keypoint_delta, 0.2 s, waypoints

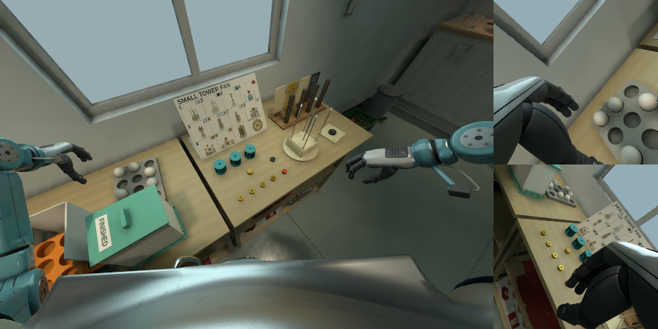R 336 422 249, -2 100 3, -89 -3 46, 25, tips 15 27 125, 21 67 125, 5 67 125. L -528 444 297, 0 100 0, 38 0 -93, 80, tips 15 1 124, 21 -94 125, 4 -94 125. Base. Head -3 55. Camera 675, 0 82 58, 100 0 0

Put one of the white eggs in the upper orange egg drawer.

R500500500504500498496500502t500500499i500500500m500500500 L500522500498500506502500494t500495500i500504500m500505500
